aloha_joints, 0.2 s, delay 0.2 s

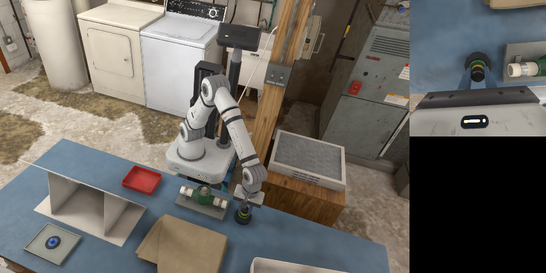R joints -47 22 101 0 56 47, 412 380 59, 1 0 -100, 0 -100 0, 27. Torso joints 351. Base. Camera 1112 390 1013, -73 -22 -65, -34 94 7
[-0.825, 0.389, 1.771, -0.003, 0.972, 0.827, 0.25, 0.351, 0.000, 0.000, 0.000]

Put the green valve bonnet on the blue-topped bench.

[-0.823, 0.405, 1.785, -0.003, 0.943, 0.825, 0.00, 0.351, 0.000, 0.000, 0.000]
